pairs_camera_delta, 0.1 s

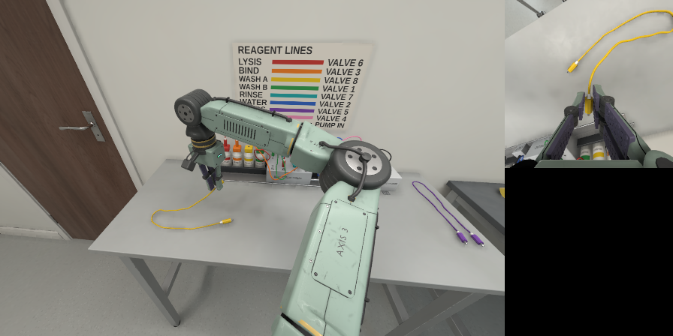R -115 49 593, 8 77 63, -87 -26 43, 13. Base. Head 6 36. Camera 1365, 0 -81 -58

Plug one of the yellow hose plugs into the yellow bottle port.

position x=+2 y=-16 z=-7 rotation rx=-0.5 ry=-16.3 rz=-14.1 grip=-13 | base forward=+0 left=+0 turn_left=+0.0 | head pan=+0.0 tilt=+0.1
